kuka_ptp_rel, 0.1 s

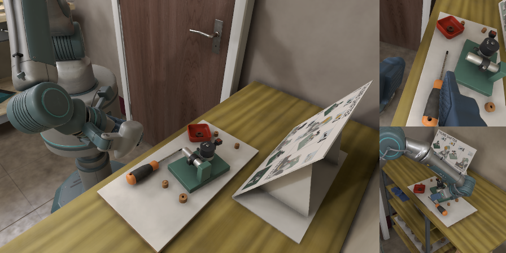R joints 22 34 98 41 78 42, 538 -35 156, -7 72 -69, 100 10 0, 48. Torso joints 130. Base. Camera 978 -271 585, -56 54 -62, 66 75 5

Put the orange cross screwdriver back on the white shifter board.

END
